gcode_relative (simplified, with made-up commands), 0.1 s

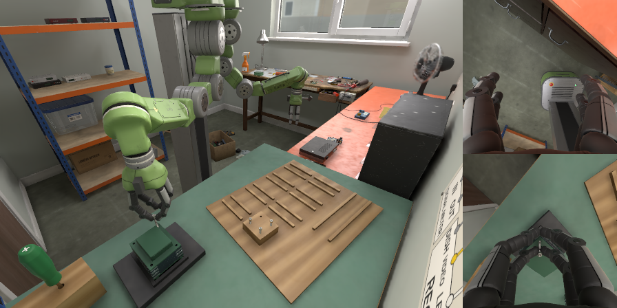R 72 -702 971, 0 1 -100, 96 28 0, 0, tips 19 -6 146, 18 7 146, -18 7 147, -18 -9 147. L 449 251 846, 0 0 -100, 0 -100 0, 126, tips 18 74 147, 18 -74 147, -18 -74 147, -18 74 147. Base. Camera 349 -1036 1378, -19 82 -54, 98 21 -3

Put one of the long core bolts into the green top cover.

T1 G91 G1 X-0.2 Y-0.2 Z-3.0
